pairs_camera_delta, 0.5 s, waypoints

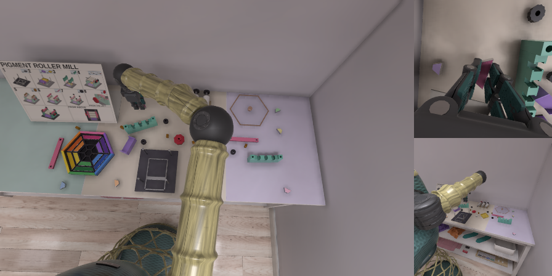R -334 -166 1041, -6 35 94, 2 94 -35, 18. Base. Camera 1000, 5 -35 -93

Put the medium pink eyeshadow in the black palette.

position x=-25 y=+1 z=-62 rotation rx=+1.7 ry=-11.7 rz=-32.2 grip=-10 | base forward=+0 left=+0 turn_left=+0.0
